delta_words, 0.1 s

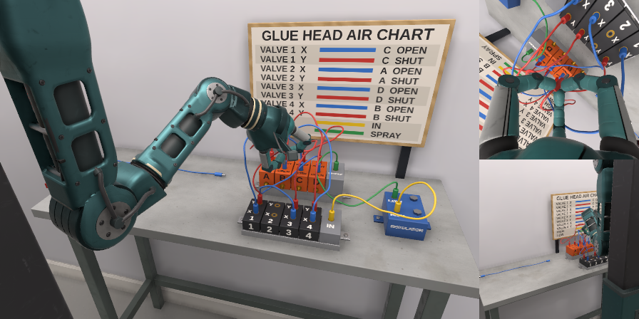R 86 355 653, 36 81 47, -93 28 23, 10, tips 0 -15 136, 11 6 134, -11 7 136. Base. Camera 534, -3 48 87, 100 5 0

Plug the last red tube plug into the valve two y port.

R left 2 down 34 tipaway 0 close 10t500503498i502501501m503496496 B500500500
